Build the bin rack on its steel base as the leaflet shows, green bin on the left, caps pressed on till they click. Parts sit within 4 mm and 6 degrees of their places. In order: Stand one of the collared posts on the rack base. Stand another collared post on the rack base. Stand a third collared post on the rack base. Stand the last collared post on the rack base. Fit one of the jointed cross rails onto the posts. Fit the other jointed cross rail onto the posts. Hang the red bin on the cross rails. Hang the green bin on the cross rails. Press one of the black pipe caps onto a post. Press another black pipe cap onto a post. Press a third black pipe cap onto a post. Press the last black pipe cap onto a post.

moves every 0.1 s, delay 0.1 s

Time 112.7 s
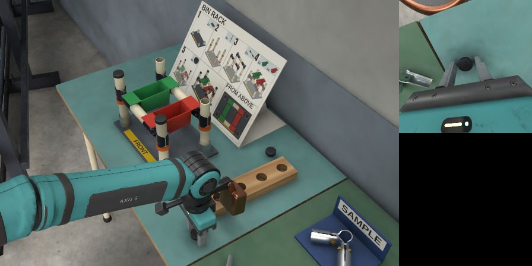C544 R499748417500600500451500587030

hold
R499499500500500500500
hold
hold
R500499499
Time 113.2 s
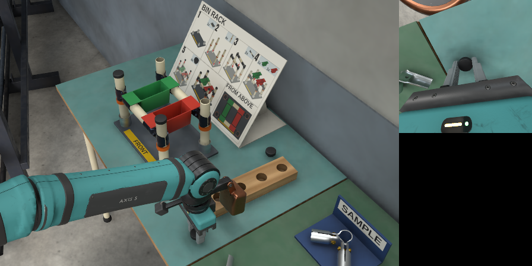C544 R499748417500600500452500587030

hold
R500497499
R499489500
R499478503
R500465513
R502456524
R503454536
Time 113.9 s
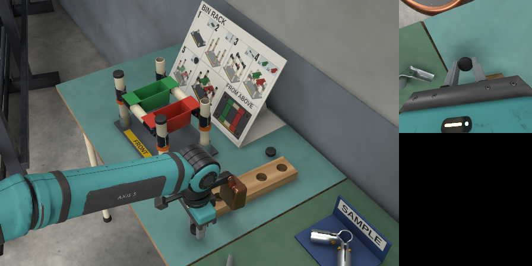C544 R499740419500600500452500588030

R503455543
R503458548
R504459550
R504461552
R504462553
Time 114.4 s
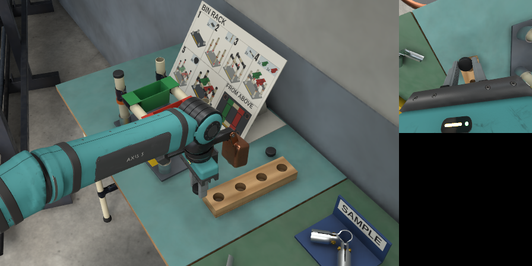C544 R501721439500600499452501588030

R504463553
R504464553
R504464553
R503464553
R503464553
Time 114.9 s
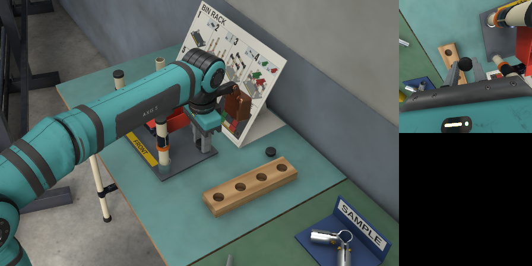C544 R503705463500600499452500587030

R503466554
R504471553
R504478549
R503490540
R502500529
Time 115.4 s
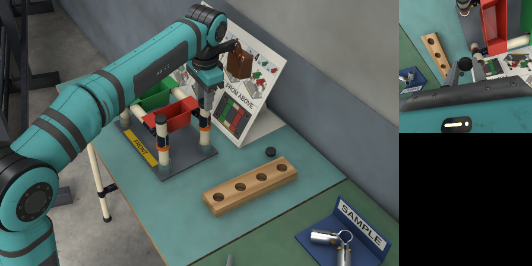C544 R505692486500600499452500587030

R500507517
R499508508
R499506502
hold
hold
